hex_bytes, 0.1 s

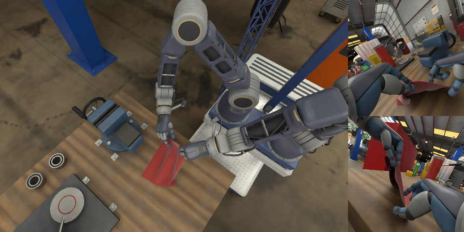R 6 749 264, 34 76 -55, -41 -41 -81, 21, tips 13 16 104, 13 63 105, 5 36 63, -9 34 56. L 48 674 202, -48 85 21, 82 34 46, 0, tips 12 -32 106, 14 -43 106, 5 -38 53, -8 -36 47. Camera 1664, 3 89 45, 100 -3 0

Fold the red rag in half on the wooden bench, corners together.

7FB815801800800800CFC800800800800800800800800800800800800800800800800800800FFF800800800800800800800800800800800800
